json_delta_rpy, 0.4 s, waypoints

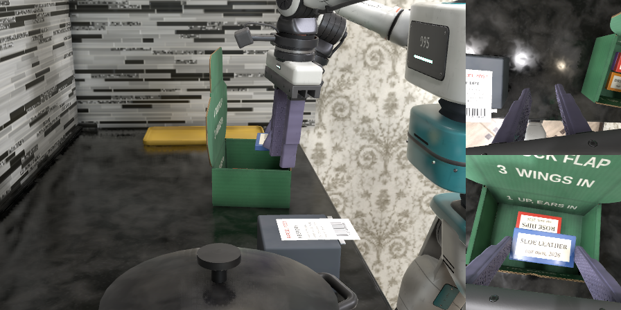R 431 -94 985, 42 -6 -90, -11 -99 1, 103. L 435 170 1022, 7 -10 -99, 25 -96 11, 40. Base. Camera 539 1078 1291, -2 -96 -28, -100 2 0

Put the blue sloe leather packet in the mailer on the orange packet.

{"right": {"position": {"x": 0.2, "y": 11.9, "z": -1.0}, "rotation": {"roll": 0.5, "pitch": 0.0, "yaw": 0.2}, "grip": 0.79}, "left": {"position": {"x": -0.3, "y": -0.4, "z": -0.3}}, "base": {"forward": 0.0, "left": -0.1, "turn_left": 0.0}}
